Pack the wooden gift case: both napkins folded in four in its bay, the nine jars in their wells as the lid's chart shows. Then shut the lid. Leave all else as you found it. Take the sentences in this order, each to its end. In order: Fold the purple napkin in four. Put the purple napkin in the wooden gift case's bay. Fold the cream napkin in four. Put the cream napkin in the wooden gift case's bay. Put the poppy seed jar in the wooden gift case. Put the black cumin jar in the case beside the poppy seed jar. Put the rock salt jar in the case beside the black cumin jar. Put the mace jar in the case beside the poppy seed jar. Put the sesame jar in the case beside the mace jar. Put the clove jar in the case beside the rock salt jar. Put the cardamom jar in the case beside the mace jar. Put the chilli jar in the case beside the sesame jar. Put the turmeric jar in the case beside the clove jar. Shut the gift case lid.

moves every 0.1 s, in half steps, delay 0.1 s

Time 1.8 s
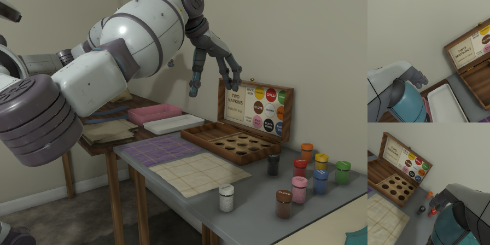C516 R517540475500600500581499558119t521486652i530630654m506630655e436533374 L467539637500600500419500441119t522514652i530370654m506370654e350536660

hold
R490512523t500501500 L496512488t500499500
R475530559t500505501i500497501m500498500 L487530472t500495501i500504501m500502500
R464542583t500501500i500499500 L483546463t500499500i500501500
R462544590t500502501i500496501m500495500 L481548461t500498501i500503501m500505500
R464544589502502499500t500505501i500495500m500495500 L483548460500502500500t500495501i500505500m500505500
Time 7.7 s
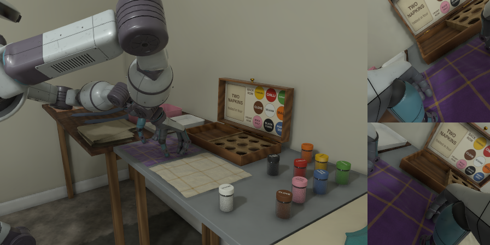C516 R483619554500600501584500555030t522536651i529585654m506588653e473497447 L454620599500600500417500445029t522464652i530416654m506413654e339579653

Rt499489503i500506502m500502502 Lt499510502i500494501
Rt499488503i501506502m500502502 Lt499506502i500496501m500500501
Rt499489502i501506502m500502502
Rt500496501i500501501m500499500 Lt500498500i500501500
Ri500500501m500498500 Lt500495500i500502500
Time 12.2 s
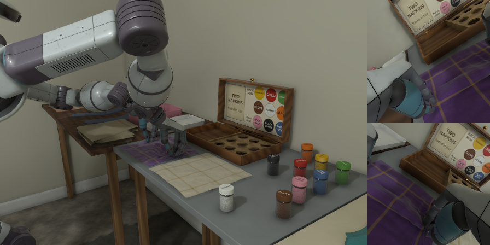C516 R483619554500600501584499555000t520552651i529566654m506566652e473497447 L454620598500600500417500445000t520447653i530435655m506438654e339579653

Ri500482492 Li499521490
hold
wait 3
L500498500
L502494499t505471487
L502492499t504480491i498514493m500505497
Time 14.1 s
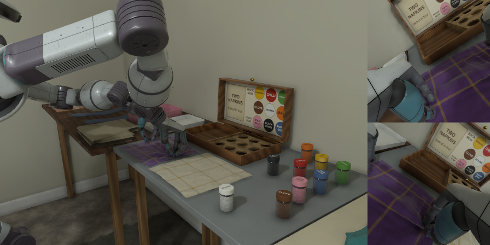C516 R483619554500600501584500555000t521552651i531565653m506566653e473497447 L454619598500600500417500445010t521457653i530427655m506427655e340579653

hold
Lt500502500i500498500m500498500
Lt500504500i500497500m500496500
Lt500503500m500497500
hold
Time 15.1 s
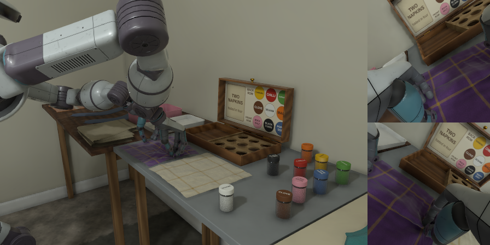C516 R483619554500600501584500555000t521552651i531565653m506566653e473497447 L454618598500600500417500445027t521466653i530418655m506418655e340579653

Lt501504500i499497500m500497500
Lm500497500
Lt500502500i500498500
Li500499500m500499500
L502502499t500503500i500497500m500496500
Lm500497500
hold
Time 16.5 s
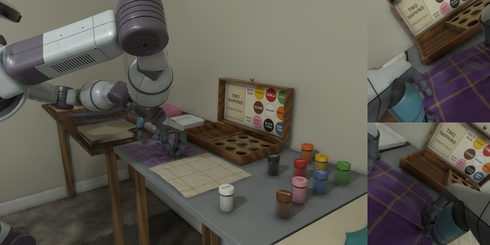C516 R483619554500600501584500555000t521552651i531565653m506566653e473497447 L454619597500600500417500445046t521475653i530409655m506409655e340579653

L500506500
L500508500
L500510500
L500510500
L500508500
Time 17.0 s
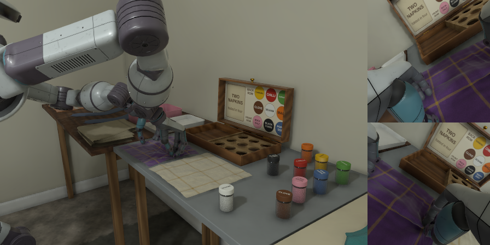C516 R483619554500600501584499555000t521552651i531565653m506566653e473497447 L454620597501600500417500445045t521475653i530409655m506409654e340580652

Lm500499500
hold
Li500499500
Lt500499501i500502500m500501501
Lt500497500m500501500
Lt501491499i500506499m500503499
Lt501485497i500510498m500505499
L501508502t501486497i500510498m500505499
Lt501488498i500508499m500505500
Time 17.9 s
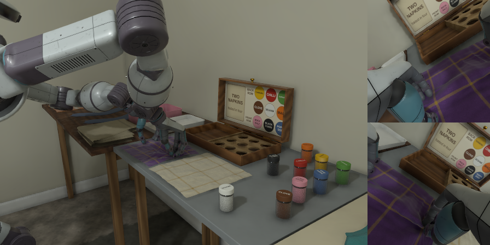C516 R483619554500600501584499555000t521552651i531565653m506566653e473497447 L454620597500600500417500445029t522465651i530417653m506413653e340580652

Lt500496500
Lt500500501
Lt499502501m500502500
Lt499502501i500500501m500502501
Lt499503501m500501501
Lt500501501i500500501m500501501
Lt500498500i500502500m500502500
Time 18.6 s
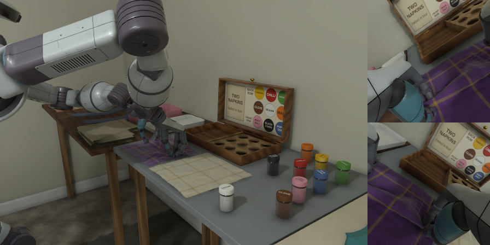C516 R483619554500600501584499555000t521552651i531565653m506566653e473497447 L454620597501600500417500445018t522460652i530423654m506419654e340580652

Lt500496499i500504499m500503500
Lt501492498i500506498m500504499
Lt501491497i500507498m500504499
Lt501487496i500508498m500505499
Lt501487496i500509497m500505499
Lt501486495i500510497m500505499
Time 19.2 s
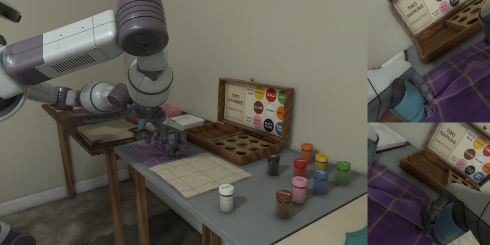C516 R483619554500600501584500555000t521552651i531565653m506566653e473497447 L454621598500600500417500445000t523449649i530431652m506426652e340580652

Lt501485494i500511496m500505499
Lt501484494i500513496m500504499
Lm500503499
Lt502483493i499515495m500503500
Lt502482493m500503500
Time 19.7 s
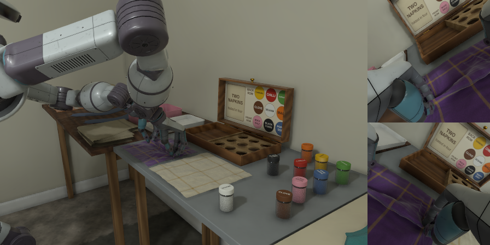C516 R483619554500600501584499555000t521552651i531565653m506566653e473497447 L454620598500600500417500445000t523448650i530431653m506433651e340580652

Li499516494m500503500
Lt502480492m500503499
Li499517494
Lt502480491m500503499
Lt502479491i499518493
hold
Lt502478491m501503499
hold
Li497518493
R500498500 L502500499m500503499
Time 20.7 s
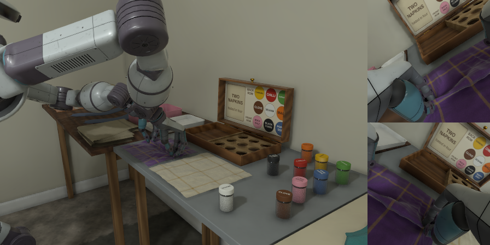C516 R483619554500600501584499555000t521552651i531565653m506566653e473497447 L454620598501600500417500445000t523447651i532432654m507436651e340580652

R500494500 L500494500t502477490
R501488502 L498488501i500519492m500504499
R500484500 L500480500e504484505
R500480500 L500476500
R500476500 L500472500t503476490
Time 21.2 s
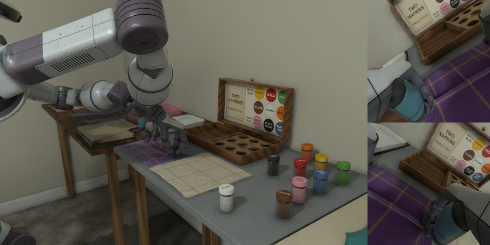C516 R483617554500600501584500555000t521552651i531565653m506566652e472495446 L454618598500600500417500445000t522448651i529432654m506436652e340578653

R502472499 L500470500
R502466499 L501464502i500520492m500505498
R500462500 L501460502
R501458502 L500458500t503476489
R501456502 L500458500t502475489m501505497e511476507
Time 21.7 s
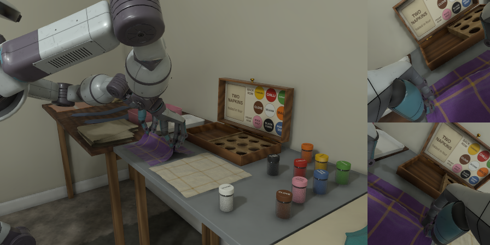C516 R483609554500600501584500555000t521552651i531565653m506566652e470490444 L454609598500600500417500445000t523447652i533433655m506437652e342575654

R503456500 L501456502
R503456500498500501500 L503456503
R503456500 L501456502m500505498
R503458503 L501460502
R501462502 L501462502
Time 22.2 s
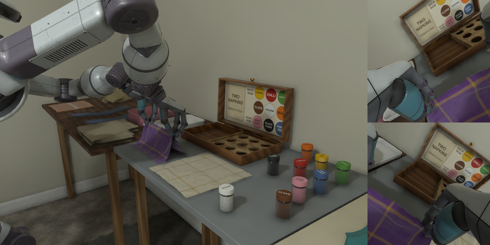C516 R484596554500600500584500555000t521552651i531565653m506566652e466481440 L454597598500600500417500445000t523447652i534433655m507437652e345568655

R504464502 L503464503i495520491
R504468502 L504468502e508478504
R505472503 L504474502
R505476503 L505476503
R509478505 L508478507
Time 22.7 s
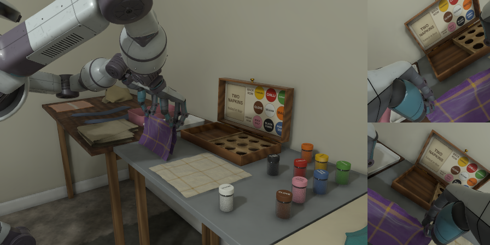C516 R485588555500600500584500555000t521552651i531565653m506566652e463477439 L455589598500600500417500445000t522447652i532433655m506437652e347564655

R513478507 L512478508
R516480510 L516480510
R517480512 L517480512
R519482513 L519482513
R520484512 L519482513
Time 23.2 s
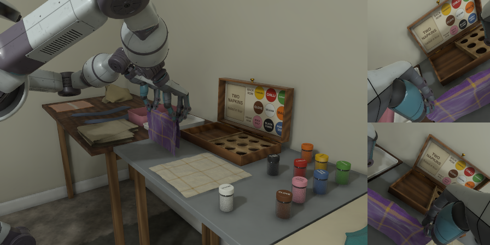C516 R489582557500600500584500555000t521552651i531565653m506566652e462474440 L459583601500600500417500445000t522447652i532433655m506437652e350561655

R520486512 L521484514
R521486514502500499500 L521486514
R512492508
R505498503 L503498503
L500500500
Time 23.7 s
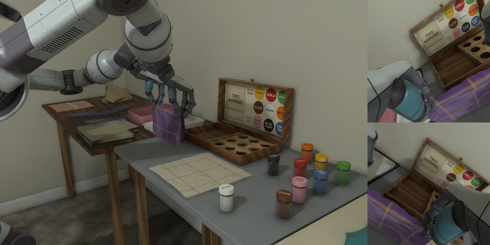C516 R493579560500600500584500555000t521552651i531565653m506566652e462473442 L463580604500600500417500445000t522447652i532433655m506437652e352559655

hold
hold
hold
hold
hold
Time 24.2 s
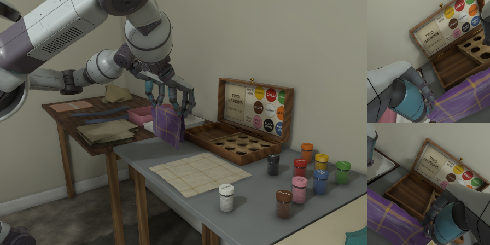C516 R493579560500600501584500555000t521552651i531565653m506566652e462473442 L463580604500600500417500445000t522447652i532433655m506437652e352560655

hold
hold
hold
hold
hold
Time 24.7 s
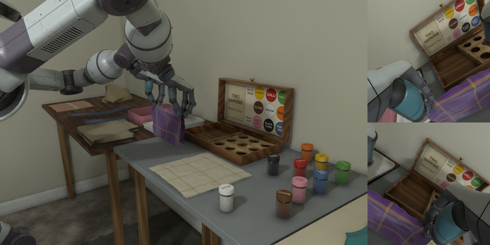C516 R493579560500600501584500555000t521552651i531565653m506566652e462473442 L463580604500600500417500445000t522447652i532433655m506437652e352560655

hold
hold
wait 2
R512500508e508516501 L512502508
R524502514e516530500 L524502517502500499500
R529506517502500499500e515528503 L529504520
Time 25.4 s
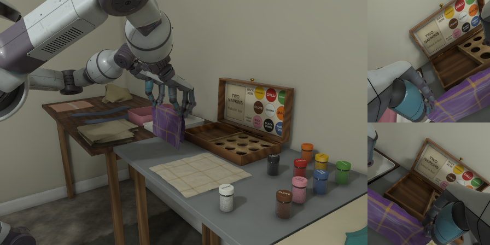C516 R494579561500600501584500555000t521552651i531565653m506566652e464476442 L465580605500600500417500445000t522447652i532433655m506437652e352559654

R528506516 L527504517502500496500
R521504514503500497500 L521504514e503494500
R517502512502500496500 L516504513
R512504508 L512502508500500497500
R508506507502500499500 L507506505
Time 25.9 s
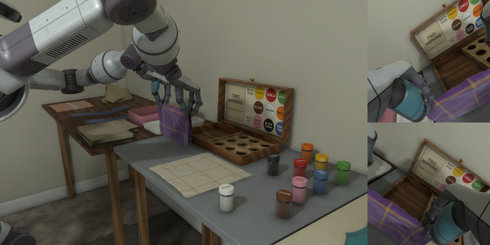C516 R500580565502600502583497555000t521552651i531565653m506566652e466478445 L471581609502600501417502445000t522447652i532433655m506437652e354559654

R504508502502500499500 L504508502503500497500
R502506499 L501508502
R500506500500500497500 L500506500
R500508500 L498506501500500497500
R500510500502500499500 L500510500
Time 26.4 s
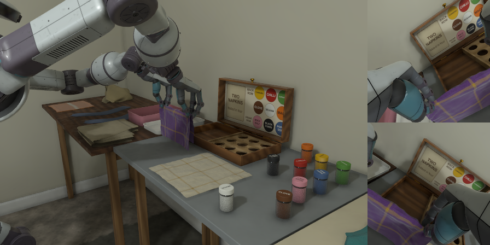C516 R501582566503600502583496555000t521552651i531565653m506566652e466479445 L472583609503600502417504445000t522447652i532433655m506437652e353559654

R499510498503500497500 L499512498
R496512498 L497512497502500499500
R493512495502500496500 L493512495503500497500
R489514493502500496500 L489514493503500495500
R485516491502500496500 L485514491503500495500
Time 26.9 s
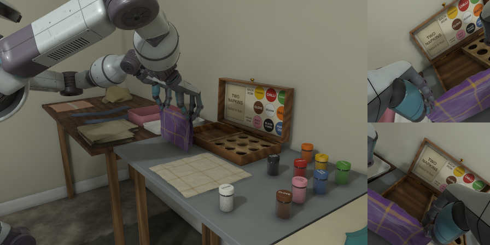C516 R501585565505600504583494555000t521552651i531565653m506566652e467481445 L471585609505600504417506445000t522447652i532433655m506437652e352562654

R484516490502500496500 L484516490502500496500
R483518488503500495500 L483518488502500496500
R484518487 L483520488503500497500
R483520488503500497500 L483520488503500497500
R483518488503500497500 L484518490502500496500
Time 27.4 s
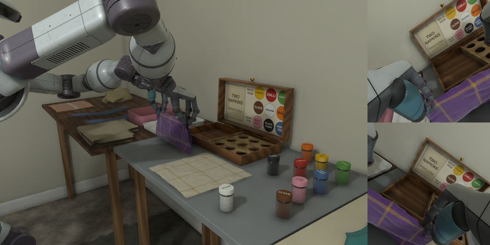C516 R496590562509599506583489555000t521552651i531565653m506566652e468486441 L467590606509599506417511445000t522447652i532433655m506437652e348566655

R480522488502500496500 L481520489502500496500e483512504
R481522489502500496500 L480522488502500496500e485506504
R480524488503500495500 L480524488503500497500e485508504
R481524487 L480526488503500497500
R480524485502500496500 L481524487502500496500
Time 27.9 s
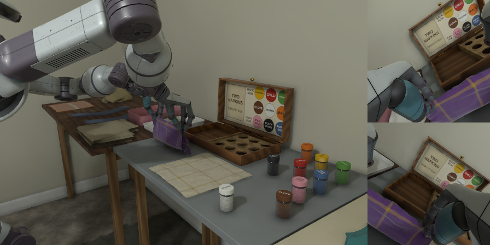C516 R491595559513599509582484554000t521552651i531565653m506566652e469491438 L462596603513599509418516445000t522447652i532433655m506437652e344569655

R479524486502500496500 L481524487502500496500
R479524486502500496500 L479524486502500496500
R480524488503500497500 L479522486505500496500
R480522488505500496500 L480522485505500496500
R480522485503500495500 L481524487502500496500
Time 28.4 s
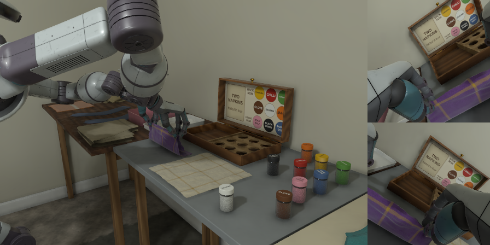C516 R486601556516598511582480554000t521552651i531565653m506566652e470497435 L457602600517598511418520446000t522447652i532433655m506437652e340574655

R479524486502500496500 L480524488502500496500
R479524486502500496500 L477524488502500496500
R479524486502500496500 L477524485503500497500e487512500
R477524485503500497500 L479524484503500497500e489510499
R477524485503500497500 L480524485502500496500e486512499
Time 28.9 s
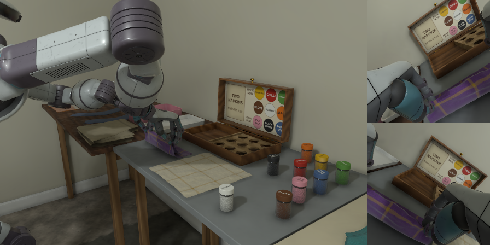C516 R481607553520597514581476553000t521552651i531565653m506566652e471503434 L451608596520597513419524446000t522447652i532433655m506437652e336578655

R477524485502500496500 L479524486502500496500
R479524486502500496500 L479522486503500497500
R483522488503500495500 L480522488505500496500
R483520488 L483520488
R484516490502500496500 L484518490502500496500
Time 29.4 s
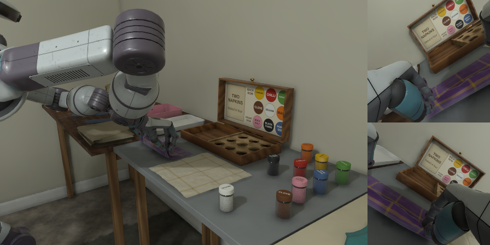C516 R476613549523596516580472553000t521552651i531565653m506566652e472508433 L447613593523596516420528447000t522447652i532433655m506437652e333581654

R487512493502500496500 L487514493502500496500
R489512493 L489512493
R492510493502500499500 L492510493
R493508495 L495508497
R495506497 L496506498
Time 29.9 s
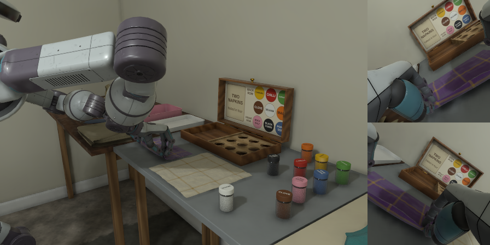C516 R473616547526595517579469552000t521552651i531564653m506566652e473512432 L443617591526595517421531447000t522447652i532433655m506437652e330585653

hold
R500502500
hold
hold
R503500500498500504500 L503500500497500503500
R505500503495500507500 L504500502495500507500e508490504
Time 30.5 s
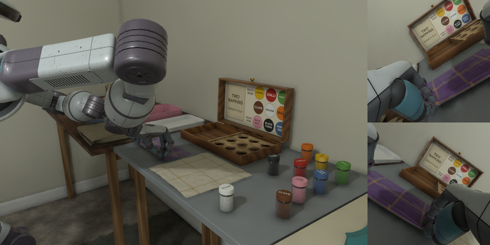C516 R472617547525595517580469552000t521552651i531564653m506566652e473512432 L443618590525595517421530447000t522447652i532433655m506437652e330585653

R507500505495500509500 L507498505495500509500
R507500505495500509500 L507498505495500509500
R507498505495500509500 L507500505493500508500
R507498505493500508500 L507500505493500508500
R507498505492500509500 L507498505495500509500
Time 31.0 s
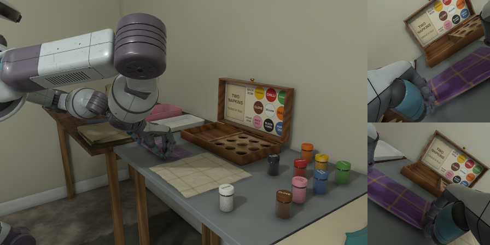C516 R474617547518597513582477553000t521552651i531565653m506566652e473509433 L444618591519597512419522446000t522447652i532433655m506437652e332583654

R507498505493500511500 L507498505495500509500
R508500504495500509500 L507500505493500508500
R508500504495500509500 L508500504493500508500
R507500505495500509500 L508500504495500509500
R508500507493500508500 L507500505495500509500
